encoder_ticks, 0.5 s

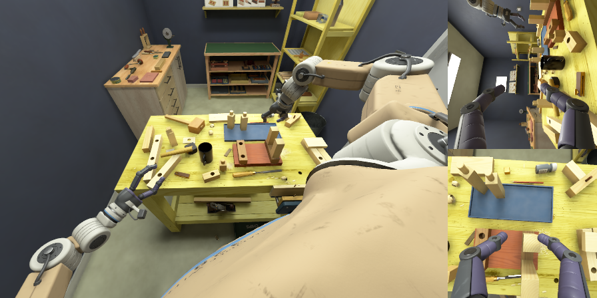R joints 104 82 -114 87 -60 -13 -140, 389 -637 1107, 34 -23 -91, -60 -80 -1, 52, tips 0 -34 146, 0 35 147. L joints 29 3 -22 55 -55 15 4, 462 -58 1102, 30 -95 0, -7 -2 -100, 60, tips 0 39 146, 0 -38 146. Torso joints 708. Base. Head -40 48. Camera 74 -54 1576, 51 -43 -74, -64 -77 0
3227,2980,749,3037,1361,1900,454,52,0,-34,146,0,35,147,2372,2077,1796,2677,1426,2224,2096,60,0,39,146,0,-38,146,708,0,0,2048,1594,2593

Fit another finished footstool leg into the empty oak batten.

3177,2866,694,3040,1642,1733,456,52,0,-34,146,0,34,147,2384,2136,1650,2743,1560,2284,1694,61,0,40,146,0,-38,146,706,0,0,2048,1594,2593
